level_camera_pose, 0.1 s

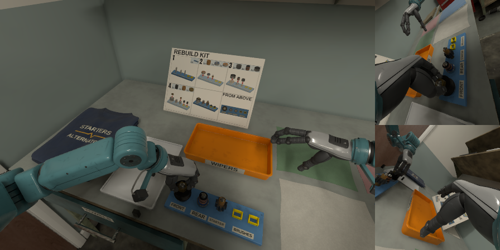R 296 406 336, -49 82 31, -69 -57 44, 96, tips 15 -12 123, 21 106 124, 4 106 125. L -14 474 271, 0 100 2, -95 1 -31, 23, tips 15 -27 125, 21 -64 125, 4 -65 125. Base. Head 20 41. Camera 546, 0 66 75, 100 0 0
R574602334451582531431443544096t500500500i500500500m500500500 L497618318500600502405501469023t500500500i500500500m500500500 B500500500 E500500

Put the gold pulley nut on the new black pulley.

L496618318500600502405500469025t500501500i500498500m500497500
